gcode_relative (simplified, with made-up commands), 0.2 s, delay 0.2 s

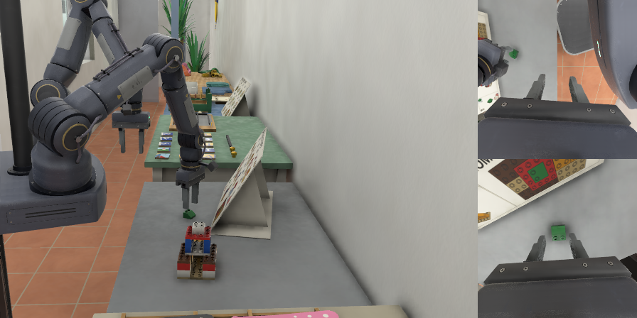R 457 9 53, 0 0 -100, -76 -65 0, 46. L 282 79 231, 0 0 -100, -92 40 0, 46. Base. Camera 16 -1290 619, 41 87 -29, 91 -41 4

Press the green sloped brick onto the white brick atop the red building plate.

T1 G91 G1 X-0.8 Y-1.0 Z-15.8
